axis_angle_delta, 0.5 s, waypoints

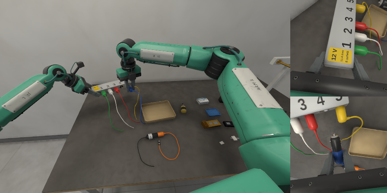R 644 -76 212, 0 1 -100, 27 -96 -1, 22. L 720 114 174, 21 -61 -76, -95 -32 0, 60. Camera 139 -21 585, 73 -20 -65, -26 -96 0

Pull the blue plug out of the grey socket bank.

right position: -3.8 -10.3 3.0; rotation: -0.99 -0.14 -0.02 4.3; gripper: 0.0
left position: 0.0 0.0 -10.0; rotation: -0.86 0.28 0.43 1.0; gripper: 5.0
